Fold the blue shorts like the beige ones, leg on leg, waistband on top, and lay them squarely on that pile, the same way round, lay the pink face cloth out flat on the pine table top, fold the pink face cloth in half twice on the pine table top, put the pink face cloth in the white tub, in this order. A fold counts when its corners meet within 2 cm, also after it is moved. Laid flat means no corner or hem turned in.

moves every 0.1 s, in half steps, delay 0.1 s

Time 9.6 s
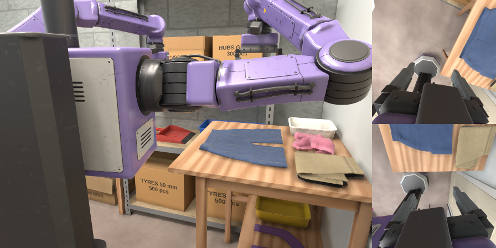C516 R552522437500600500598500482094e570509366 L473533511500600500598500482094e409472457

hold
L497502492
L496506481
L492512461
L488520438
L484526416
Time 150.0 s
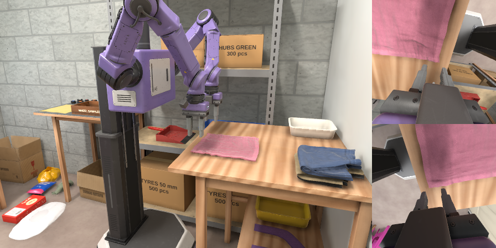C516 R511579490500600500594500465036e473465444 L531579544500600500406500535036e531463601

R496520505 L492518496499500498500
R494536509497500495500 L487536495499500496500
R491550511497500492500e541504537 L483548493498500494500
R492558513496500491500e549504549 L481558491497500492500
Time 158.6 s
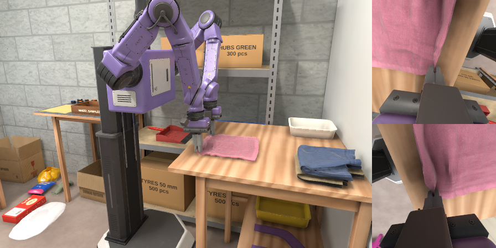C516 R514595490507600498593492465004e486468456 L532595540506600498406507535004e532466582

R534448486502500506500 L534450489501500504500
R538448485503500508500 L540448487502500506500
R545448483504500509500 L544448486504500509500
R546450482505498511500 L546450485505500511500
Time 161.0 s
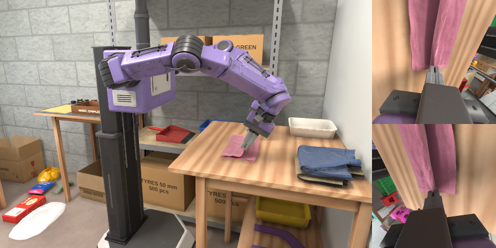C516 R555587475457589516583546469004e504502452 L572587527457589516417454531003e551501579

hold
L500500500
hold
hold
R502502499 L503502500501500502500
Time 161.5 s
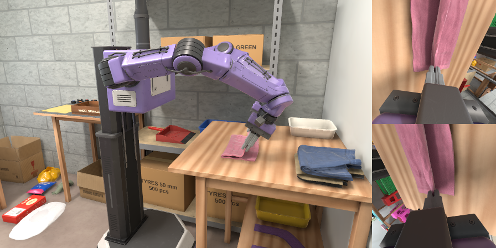C516 R556588474456588516583547469004e505504452 L572588527456588516417453531003e551502578

R505504497501500502500 L506504498
R511508495502500506500 L510508498503500505500
R516512491503500508500 L515512497503500508500
R520516491504500509500 L519518496504500509500
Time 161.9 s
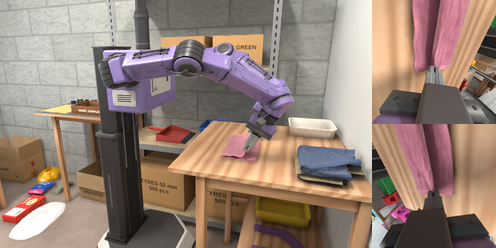C516 R556588474455588517582548469004e505505453 L573588526455588516418452530003e551504577

R522520489504498509500 L522522497504500509500
R519524489504500509500 L519524496504500509500
R514524492501498509500 L515524497503502508500
R508522494502500506500 L509520499
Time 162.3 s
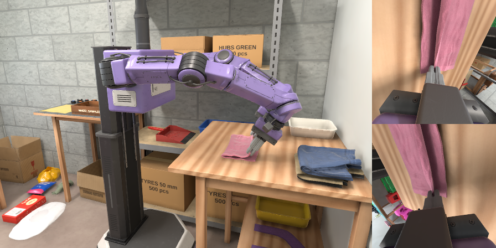C516 R560591473451585519580553470004e508514458 L576592525450585518420447529003e550512572

R505516497 L506516501
R500510497 L501510502501500502500
hold
hold
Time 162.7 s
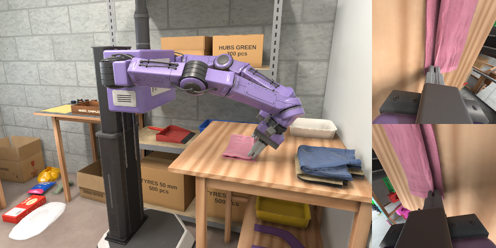C516 R561594472449584519579554471004e509520462 L577594525449584518421446529003e549517569

hold
hold
R503494498497500495510 L504494502498500494510
R507490495495500489516 L509490499496502488517
R513486494492500481500 L514488495493500480500
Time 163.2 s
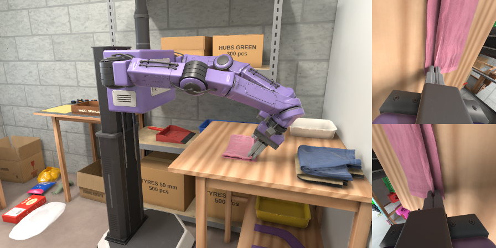C516 R561594472450585519579553470020e509518461 L578594525450585518421447529020e549515570

R515490494490500475510 L517488493492500474510
R519488492489498471500 L519488492489500471500
R520486493489500471506 L520486493489500471506
R520478493488500469500 L520480493488500469500
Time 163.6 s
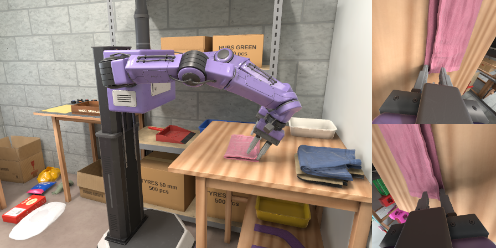C516 R563593471459590515584543468030e508511457 L580592524460590515415457531030e550509573

R520470493488500469500e476438470 L520472493488500469500
R517458493488500469500 L517458493488500469500
R514450495489500471500 L513450494488500472500e493434539
R508458497492500479500 L508456497491500480500
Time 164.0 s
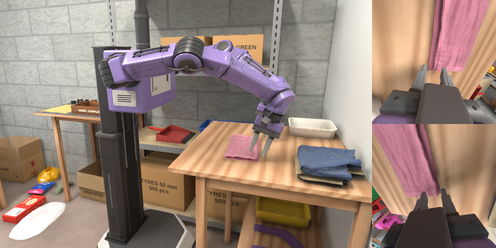C516 R566589470475596509590527466036e504501453 L583589523475596510410473533036e550499578

hold
hold
R502498499
hold
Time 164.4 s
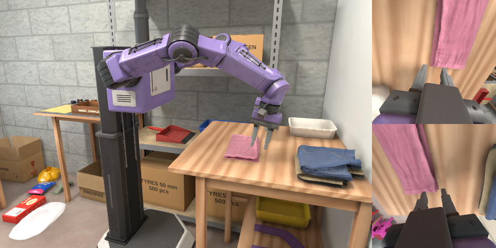C516 R567583470484599506592517465036e501495451 L584583523484598506408483534036e549493582

hold
R500510500498500490500 L493512505498500490500
R499524498493500480500 L489524508493500480500
R494538499489500471500 L485540510489500471500
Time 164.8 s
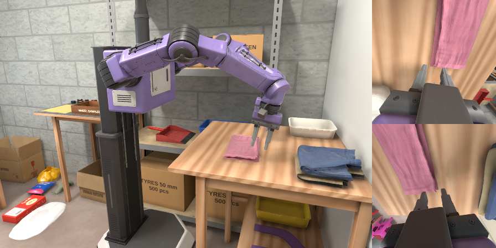C516 R567584470485599506592516465036e501494451 L584584523484599506407483534036e549493582

R490546502487500465500 L484546509487500465500
R486546505486500463500 L485546506486502463500
R489542505489498466500 L488542504486500466500
R497530502490498475500 L496530501490502475500
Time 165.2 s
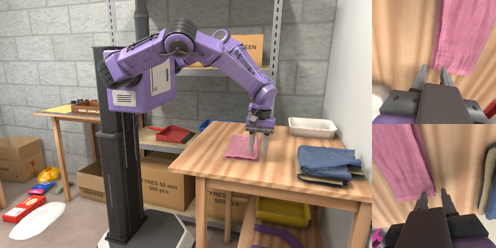C516 R566590469501600499594499465036e498490449 L582590524501600500406501534036e547487584

R506522498494500485500 L503522498494500485500
R515512494 L515512494497500492500
R521508492499500496500 L521508492
R523504491 L523504491
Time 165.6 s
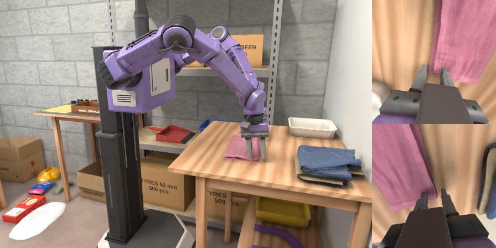C516 R566594470512599495593487465036e498487451 L582594524513599496407513534036e546485583

R523504491 L523504491
R517504493 L517504493
R514508495 L514506495
L508508497
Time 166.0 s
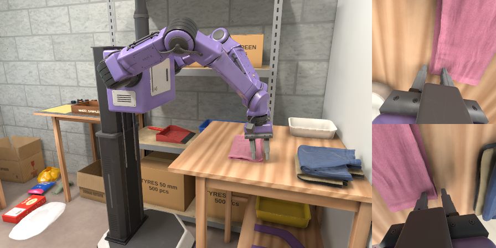C516 R570595468513599495593486466036e499489451 L585595523513599496407514534036e547487582

hold
hold
R502504499 L503502500
R502496499501500502500 L503496500
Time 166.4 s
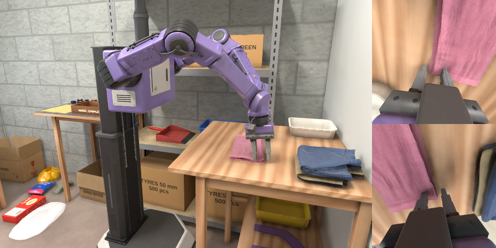C516 R570595468513599495593486466036e500490451 L586595523513599496407514534036e547488582

R502486499501500504500 L503486500501500504500
R502470499503500508500 L502470499503500508500e504500517
R502454499504500512500 L502454499505500514500e504500519
R500442500507500517500 L500442500507500517500
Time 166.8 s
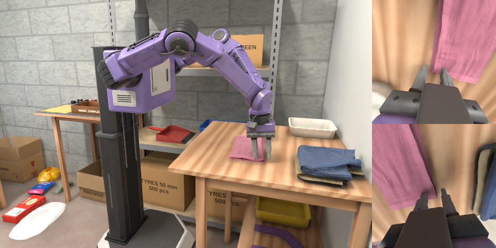C516 R571592468510599496593490466036e499490450 L586592523509600497407510534036e547487584

R500438500508500519500 L500438500507500520500
R500454500507500517500 L500452500
L500472500502500510500
R498490501
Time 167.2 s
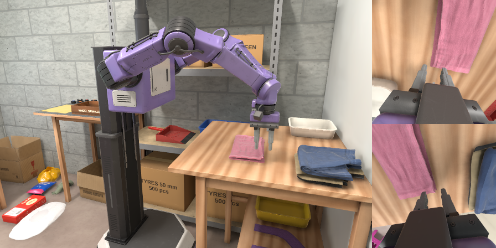C516 R571584468502600500594499465036e498489450 L586584523502600499406502535036e547487585

hold
hold
hold
R501498502500498500500 L496500501500498500500
R502498503500492500500 L491498504500492500500
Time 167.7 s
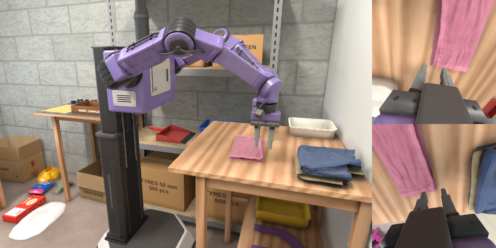C516 R571583468500600500594500465036e499489450 L586583523500600500406500534036e547487585

R503496508500486500500 L483496507500486500500
R501492512501480502500 L476494512499478498500
R500490517501472502500 L467492516497472500500
R501488522501466502503 L459490519497466500503
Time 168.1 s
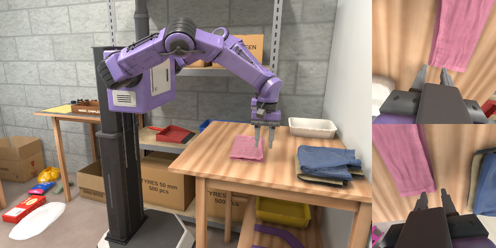C516 R571583469500600500596500471036e499490450 L584583524500600500404500529036e547485586

R502486528504458502500e502510496 L452490522497458500500
R503484535504452502500e506512498 L448490524497452500500
R503484539504448502500 L445488526494450499500
R501486543504448502500 L445488526494448499500
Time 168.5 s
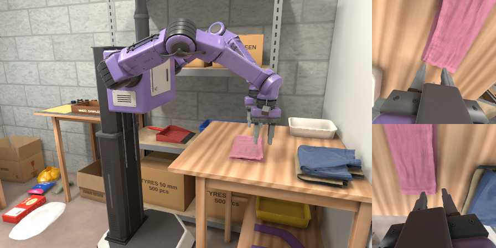C516 R571581473498600502600502491039e499491450 L577582527501600498400501509039e543478588

R500488549503448505500 L445490529494448499500
R503488552503448505500 L446490528496446501500e461452508
R502490555503446505500 L448492527496446501500e461456503
R502492555504446502503 L450494526496446501503e458458500
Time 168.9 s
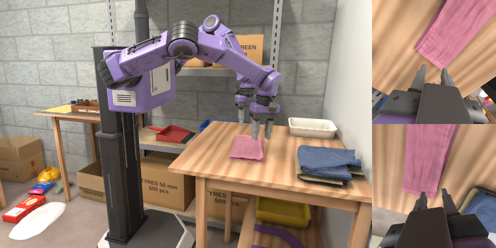C516 R571579480496600503598504519039e501492452 L569580531503600495402502481039e537470589

R502494558504446502500 L451496527496446498500e457458494
R500494559504448502500 L452496526496448498500e454458491
R499496562505448504500 L454496528496448498500e452460487
R501498563505448504500 L455498527496448501500e451464486
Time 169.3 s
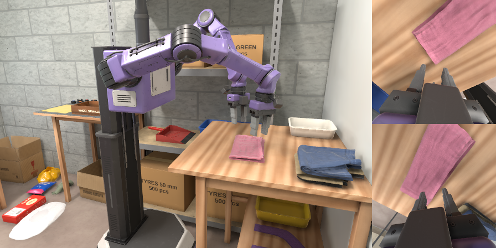C516 R572578489493600503588505547042e503495455 L561579535505600494412502453042e531463588

R501500570504448502500 L455500527496448501500e451466483
R500502576504448502500 L455500527494448499500
R497502583502450503500 L456502528494450499500
R495504589502450503500 L456502528494450499500
